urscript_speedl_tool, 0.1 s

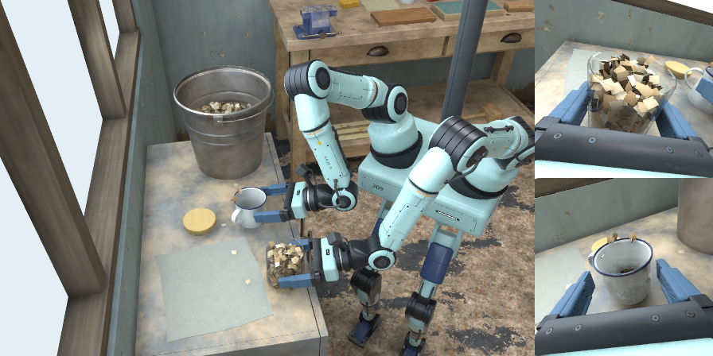R -40 886 946, -95 27 17, 18 -1 98, 92. L 14 894 741, -98 21 3, 2 -2 100, 90. Camera 1748, -2 64 77, 100 3 0

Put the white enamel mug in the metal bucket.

speedl(in_tool([0.001, -0.002, 0.058, 0.00, 0.00, 0.00]), a=5) # right
rq_move(5) # right
speedl(in_tool([0.000, 0.000, 0.000, 0.00, 0.00, 0.00]), a=5) # left
rq_move(38) # left
